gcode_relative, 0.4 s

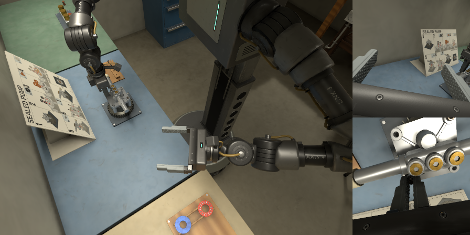R 534 -112 117, 0 0 -100, -1 100 0, 8. L 457 332 304, 84 -54 -7, -55 -84 -5, 110. Base. Camera 553 571 868, -26 -47 -84, -88 48 1

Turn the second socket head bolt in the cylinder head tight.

T1 G91 G1 X0.1 Y0.5 Z-0.6 A0.1 B0.0 C12.3 S23.5
